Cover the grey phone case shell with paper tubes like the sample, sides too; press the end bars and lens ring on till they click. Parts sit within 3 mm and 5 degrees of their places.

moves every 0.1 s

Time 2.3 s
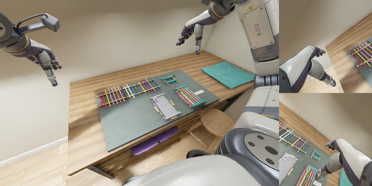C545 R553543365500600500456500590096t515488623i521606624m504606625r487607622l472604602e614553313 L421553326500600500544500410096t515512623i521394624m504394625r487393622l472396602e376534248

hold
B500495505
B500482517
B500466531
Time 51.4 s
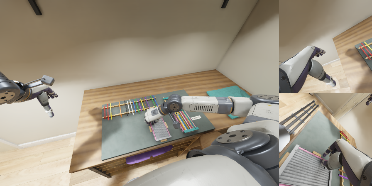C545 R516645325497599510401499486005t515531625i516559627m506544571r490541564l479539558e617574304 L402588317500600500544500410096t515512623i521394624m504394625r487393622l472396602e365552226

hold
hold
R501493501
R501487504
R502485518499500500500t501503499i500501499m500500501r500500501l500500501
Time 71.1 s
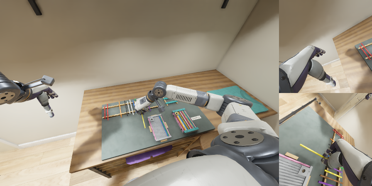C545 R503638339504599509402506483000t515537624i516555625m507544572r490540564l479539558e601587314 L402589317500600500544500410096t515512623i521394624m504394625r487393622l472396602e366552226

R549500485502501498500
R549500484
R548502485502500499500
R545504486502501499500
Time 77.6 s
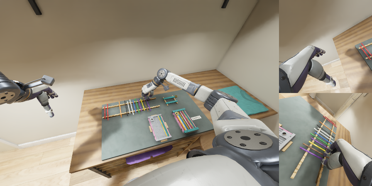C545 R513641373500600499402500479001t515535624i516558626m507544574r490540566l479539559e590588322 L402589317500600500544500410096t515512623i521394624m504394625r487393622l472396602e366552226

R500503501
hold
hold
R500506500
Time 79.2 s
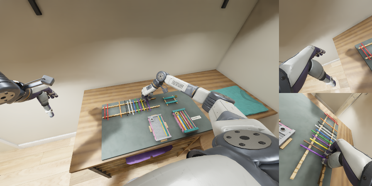C545 R512646373500600500402500480000t515537625i516555626m507544574r490540566l479539559e589590322 L402588317500600500544500410096t515512623i521394624m504394625r487393622l472396602e365552226

Rm500500498l500500498
hold
hold
R500492499
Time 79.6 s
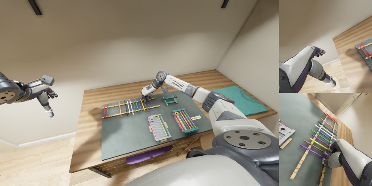C545 R512646373500600500402500480000t515537625i516555626m507544572r490540564l478539558e589590322 L402588317500600500544500410096t515512623i521394624m504394625r487393622l472396602e365552226

R502483496
R508480481502500500500
R514483464503501499500
R519490453504501498500e543478476
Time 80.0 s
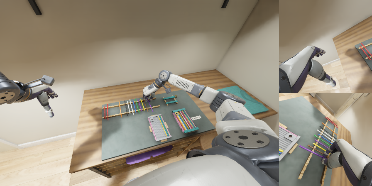C545 R516639366501600503402502480000t515537625i516555626m507544572r490540564l478539557e598586317 L402589317500600500544500410096t515512623i521394624m504394625r487393622l472396602e366552226

R521496450504501498500t501502499e542472475
R521500448504501498500
R521501449504501498500
R520502451504501497500
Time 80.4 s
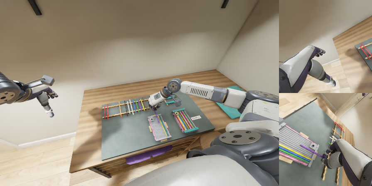C545 R525638345504599510402506482000t515537624i516555626m507544572r490540564l478539557e615573307 L402588317500600500544500410096t515512623i521394624m504394625r487393622l472396602e365552226

R519503453504501497500
R513507466
R508510480
R503508493
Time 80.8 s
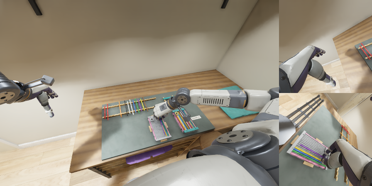C545 R531641331507599514402509484000t515537624i516555626m507544572r490540564l478539557e622563301 L402588317500600500544500410096t515512623i521394624m504394625r487393622l472396602e365552227

hold
hold
R500500500
hold
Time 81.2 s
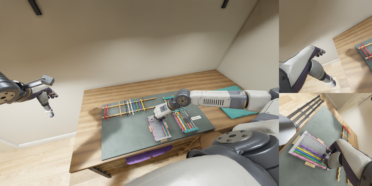C545 R532642330507599513402509483000t515537624i516555626m507544572r490540564l478539557e622563300 L402588317500600500544500410096t515512623i521394624m504394625r487393622l472396602e365552226

R500501501499498499500
R501501501498496499500
R500502500498497499500
R500503499
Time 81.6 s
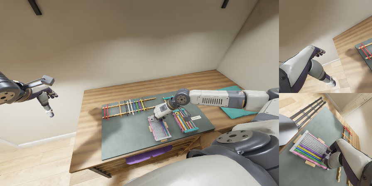C545 R532642330508599511403510480000t515537624i516555626m507544572r490540564l478539557e621564301 L402588317500600500544500410096t515512623i521394624m504394625r487393622l472396602e365552226

R500505499
R501506499
R501504498
R501502497501500500500t500502500i500499500
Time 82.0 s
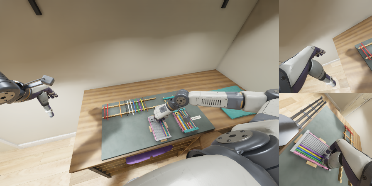C545 R532644329508599511403510480000t515537624i516555626m507544572r490540564l478539557e621565301 L402588317500600500544500410096t515512623i521394624m504394625r487393622l472396602e365552226

Rt500501500
Rt500499500i500501500
R500500499t501497500i500502500
hold
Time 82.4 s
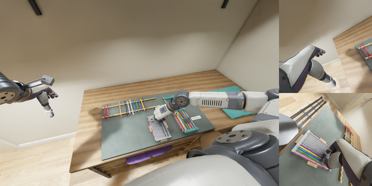C545 R532644329508599512403510480000t515536624i516556626m507544572r490540564l478539557e621564301 L402588317500600500544500410096t515512623i521394624m504394625r487393622l472396602e365552226

Rt500498500
Rt500499500
hold
hold
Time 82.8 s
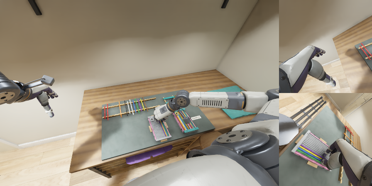C545 R532644329508599512403510480001t515535624i516557626m507544572r490540564l478539557e621564301 L402588317500600500544500410096t515512623i521394624m504394625r487393622l472396602e365552226

Rt500499500
hold
hold
hold
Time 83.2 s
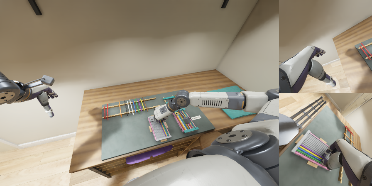C545 R532644329508599512403510480001t515535624i516557626m507544572r490540564l478539557e621564301 L402588317500600500544500410096t515512623i521394624m504394625r487393622l472396602e365552226

Rt500499500
R499496501
R497488501
R486484504499500501500t500501500i500502499m500500501r500500501l500500501
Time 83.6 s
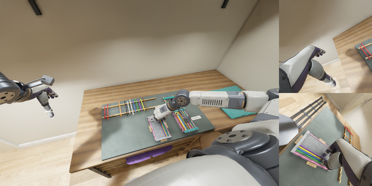C545 R532642329508599512403510480002t515534624i516557626m507544572r490540564l478539557e621564301 L402588317500600500544500410096t515512623i521394624m504394625r487393622l472396602e365552226

R469487510
R455492515498501501500m500500502r500500502l501500502
R449497516498501501500
R447499516498500502500
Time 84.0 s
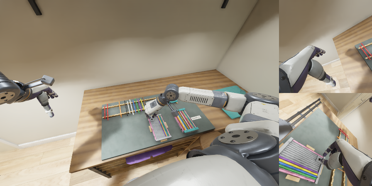C545 R515638334506599509402508480002t515535624i516559625m507544574r490540566l479539559e611579309 L402588317500600500544500410096t515512623i521394624m504394625r487393622l472396602e365552226

R448500515
R448500515498500501500
R448500515498500501500
R448500516498500502500
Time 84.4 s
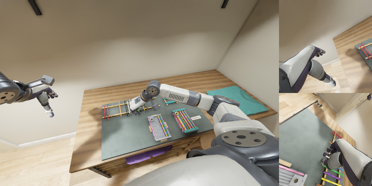C545 R492638340505600506402506480002t515535624i516559625m507544574r490540566l479539559e590593319 L402588317500600500544500410096t515512623i521394624m504394625r487393622l472396602e365552227

R449500516499500502500e452511519
R448499516499500502500
R449499516499500502500
R449500515498501501500
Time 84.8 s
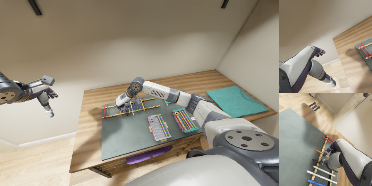C545 R470638346502600503402503479002t515535624i516559625m507544574r490540566l479539559e569597326 L402589317500600500544500410096t515512623i521394624m504394625r487393622l472396602e365552226

R449500515499501501500
R450501515499500502500
R450502515498500502500
R459505512499500502500
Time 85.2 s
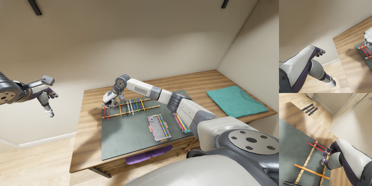C545 R451639351501600501402501480002t515535624i516559625m507544574r490540566l479539559e546597329 L402589317500600500544500410096t515512623i521394624m504394625r487393622l472396602e365552226

R475510508
R490511504
R497506502
hold
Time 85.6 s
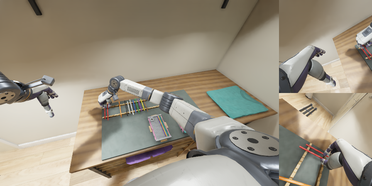C545 R441642354500600500402500480002t515535624i516559625m507544574r490540566l479539559e538597328 L402589317500600500544500410096t515512623i521394624m504394625r487393622l472396602e365552226

hold
hold
R501495500
R501492500
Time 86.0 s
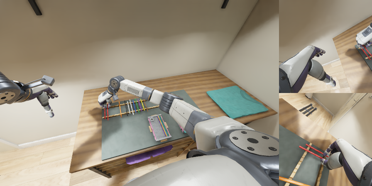C545 R442642354500600500402500480002t515535624i516559625m507544574r490540566l479539559e539597328 L402589317500600500544500410096t515512623i521394624m504394625r487393622l472396602e366552226

R500493500
hold
hold
hold
Rt499499501i499502501
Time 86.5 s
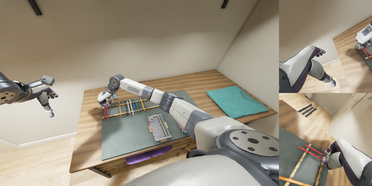C545 R442640354500600500402500480002t515535624i516559625m507544574r490540566l479539559e539596328 L402589317500600500544500410096t515512623i521394624m504394625r487393622l472396602e366552226

Rt499489503i498513503
Rt499473503i498530503
Rt500461499i499540498
Rt501463496i501533495
